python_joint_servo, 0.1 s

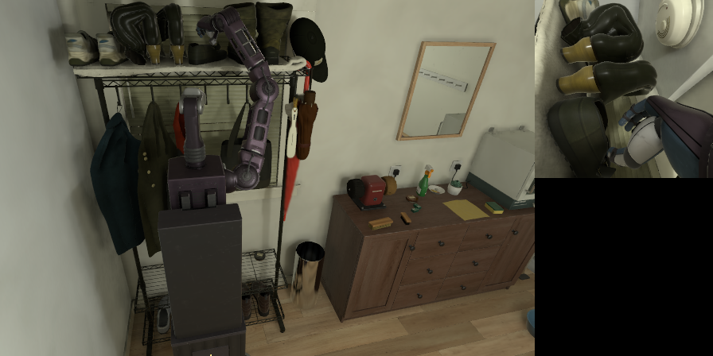R joints 149 23 -81 55 95 -75 -14, 486 -87 1401, 73 -9 -68, 52 71 47, 34, tips 13 16 104, 18 63 105, 3 63 105, -10 63 103, -23 66 92. Torso joints 930. Camera -880 10 1561, 84 -23 -50, -24 -97 4
arm.servo_j([2.602, 0.402, -1.406, 0.955, 1.662, -1.301, -0.242])
arm.gripper.move(0.034)
arm.move_thumb(0.013, 0.016, 0.104)
arm.move_index(0.018, 0.063, 0.105)
arm.move_middle(0.003, 0.063, 0.105)
arm.move_ring(-0.010, 0.063, 0.103)
arm.move_little(-0.023, 0.066, 0.092)
torso.move(0.930)

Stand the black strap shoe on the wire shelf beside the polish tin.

arm.servo_j([2.590, 0.407, -1.401, 0.956, 1.671, -1.302, -0.241])
arm.gripper.move(0.035)
arm.move_index(0.018, 0.064, 0.105)
arm.move_ring(-0.011, 0.063, 0.103)
arm.move_little(-0.023, 0.065, 0.092)
